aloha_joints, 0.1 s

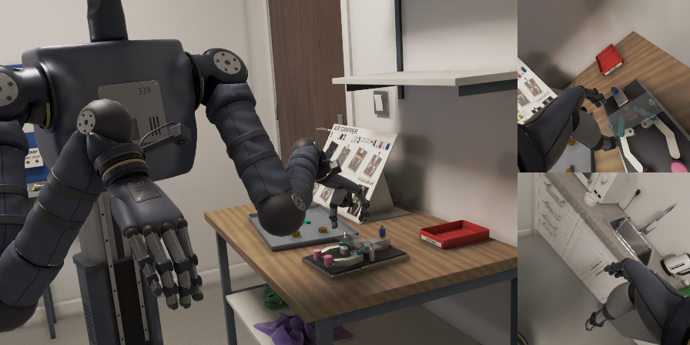R joints 27 13 -25 130 8 -115 30, 469 -133 262, 0 0 -100, 100 0 0, 96, tips 15 -12 123, 21 106 124, 4 106 125, -13 107 122, -28 104 102. L joints 38 -5 116 131 -4 -81 -51, 117 551 99, 0 0 -100, -21 -98 0, 71, tips 15 -4 124, 24 -90 126, 6 -90 126, -10 -41 66, -22 -39 60. Torso joints 795. Base. Camera 1059 -403 524, -79 57 -20, 60 80 -9
[0.669, -0.091, 2.020, 2.282, -0.078, -1.417, -0.886, 0.74, 0.015, -0.004, 0.124, 0.024, -0.090, 0.126, 0.006, -0.090, 0.126, -0.010, -0.041, 0.066, -0.022, -0.039, 0.060, 0.472, 0.229, -0.430, 2.271, 0.146, -2.011, 0.530, 1.00, 0.015, -0.012, 0.123, 0.021, 0.106, 0.124, 0.004, 0.106, 0.125, -0.013, 0.107, 0.122, -0.028, 0.104, 0.102, 0.795, 0.000, 0.000, 0.000]

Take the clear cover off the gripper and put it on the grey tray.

[0.717, -0.084, 2.091, 2.227, -0.055, -1.345, -0.965, 0.73, 0.015, -0.004, 0.124, 0.023, -0.089, 0.126, 0.006, -0.089, 0.126, -0.010, -0.041, 0.066, -0.021, -0.039, 0.060, 0.469, 0.230, -0.431, 2.270, 0.145, -2.007, 0.530, 1.00, 0.015, -0.012, 0.123, 0.021, 0.106, 0.124, 0.004, 0.106, 0.125, -0.013, 0.107, 0.122, -0.028, 0.104, 0.102, 0.796, 0.000, 0.000, 0.000]
